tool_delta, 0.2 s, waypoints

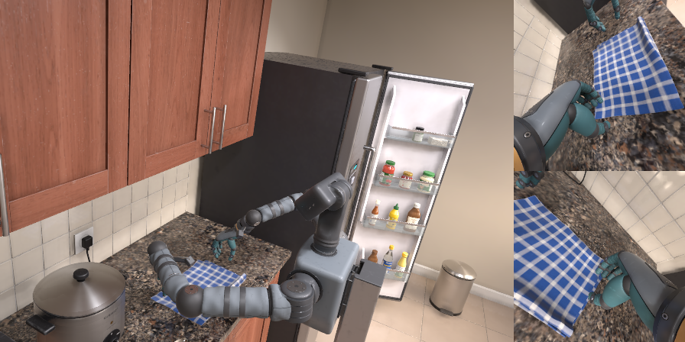R -12 887 1334, 4 100 -2, -95 4 30, 41, tips 15 18 125, 21 75 125, 4 75 125, -13 76 122, -27 78 109. L -190 887 1099, -1 100 -9, -11 -9 -99, 41, tips 15 -18 125, 21 -75 125, 4 -75 126, -13 -75 121, -27 -78 109. Camera 1886, 5 35 94, 99 -14 0

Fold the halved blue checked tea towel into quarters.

R516463506510501506501t500500500m500500500l500500500 L500500500500500500499t500500500i500501500m500500500r500500500l500500500
